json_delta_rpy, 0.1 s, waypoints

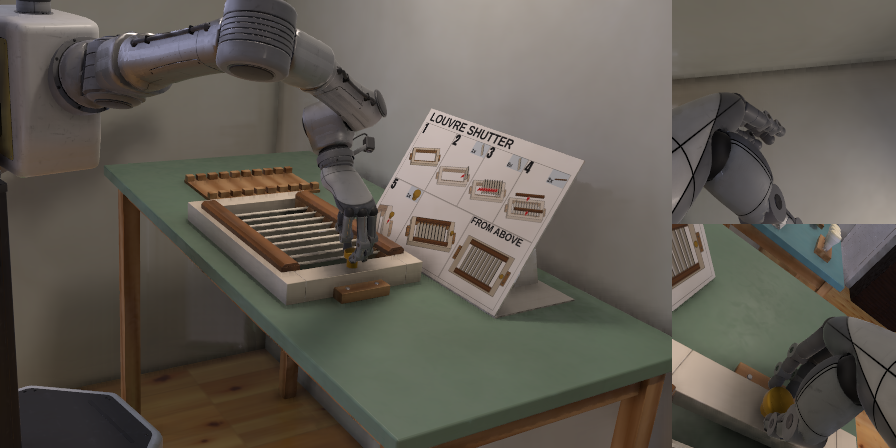R 354 -587 72, 1 0 -100, -29 -96 -1, 22, tips 15 28 134, 27 66 136, 6 67 135, -11 44 65. L 517 282 299, 47 -69 56, -85 -52 8, 104, tips 9 10 133, 25 -112 135, 6 -113 135, -11 -113 131. Base. Camera -582 -1493 577, 66 67 -33, 73 -68 8

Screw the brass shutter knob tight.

{"right": {"position": {"x": -1.4, "y": 0.9, "z": -0.4}, "rotation": {"roll": -0.1, "pitch": 0.9, "yaw": -39.6}, "grip": 0.08, "thumb": {"thumb_x": 2.0, "thumb_y": 24.5, "thumb_z": -8.0}, "index": {"index_x": -3.1, "index_y": -11.8, "index_z": -4.5}, "middle": {"middle_x": -0.2, "middle_y": -13.5, "middle_z": -5.8}, "ring": {"ring_x": 0.0, "ring_y": 1.2, "ring_z": -3.5}}, "left": {"position": {"x": -0.2, "y": 0.6, "z": 0.0}}, "base": {"forward": 0.3, "left": 0.3, "turn_left": 0.0}}
